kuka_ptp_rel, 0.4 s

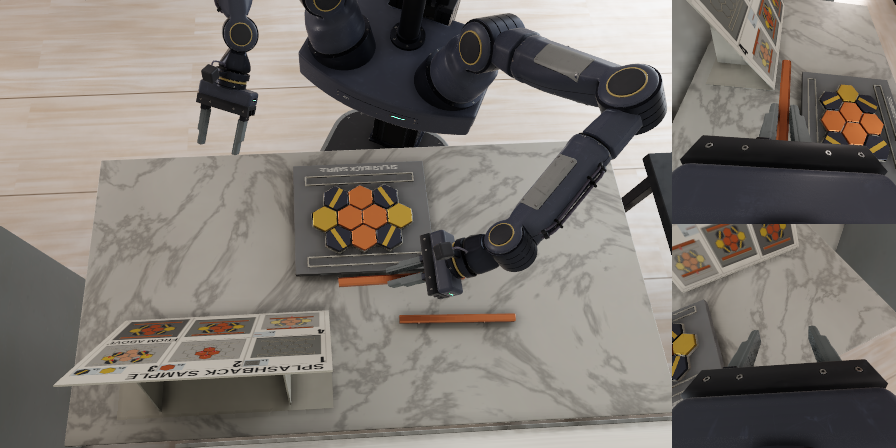R joints 41 13 39 133 39 -18 115, 479 -238 135, 76 7 -64, 9 -100 0, 67. L joints 46 46 52 84 -6 44 107, 598 203 143, 37 -69 -62, -88 -47 -1, 15. Torso joints 537. Base. Camera 897 208 1091, -34 -15 -93, -41 91 1

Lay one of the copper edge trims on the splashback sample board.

R: PTP_REL {A1 -0.11, A2 0.06, A3 -0.09, A4 -0.08, A5 0.14, A6 0.00, A7 -0.15}
L: PTP_REL {A1 1.71, A2 -7.22, A3 2.01, A4 18.33, A5 3.82, A6 -12.59, A7 1.58}
L: GRIP(6.5)
